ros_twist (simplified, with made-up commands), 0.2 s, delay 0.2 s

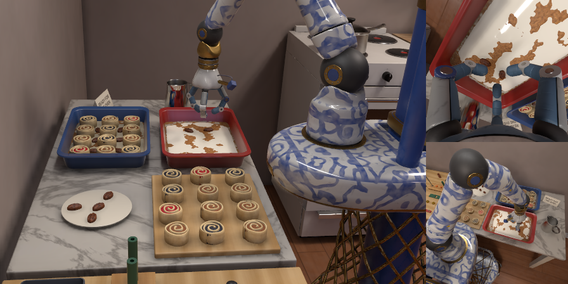R 343 -308 80, 0 -1 -100, 97 24 0, 37, tips 0 -26 133, 23 13 132, -23 13 132. Base. Camera 539 1087 631, -14 -90 -41, -99 14 5

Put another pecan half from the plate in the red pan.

twist: {linear: {x: 0.165, y: 0.249, z: 0.000}, angular: {x: 0.02, y: 0.02, z: 0.04}}
gripper: {position: 0.037}
thumb: {thumb_x: 0.000, thumb_y: 0.000, thumb_z: 0.000}
index: {index_x: 0.000, index_y: 0.000, index_z: 0.000}
middle: {middle_x: 0.000, middle_y: 0.000, middle_z: 0.000}
cmd_vel: {linear: {x: 0.000, y: 0.000}, angular: {z: 0.00}}
